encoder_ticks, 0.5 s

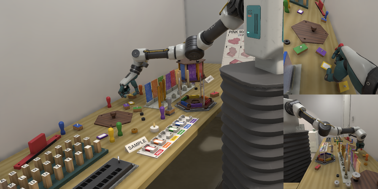R joints 25 49 55 73 -65 -42, 466 -568 37, -3 14 -99, 98 20 0, 23, tips 17 21 106, 17 73 107, 6 43 74, -10 40 66, -21 39 60. Torso joints 385. Base. Camera 625 921 546, -14 -94 -32, -98 18 -10
2332,2601,2673,2882,1307,1575,23,17,21,106,17,73,107,6,43,74,-10,40,66,-21,39,60,385,0,0,2048

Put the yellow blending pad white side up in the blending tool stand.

2334,2593,2657,2879,1316,1560,22,16,21,107,17,73,107,6,43,74,-10,40,66,-21,39,60,385,0,0,2048
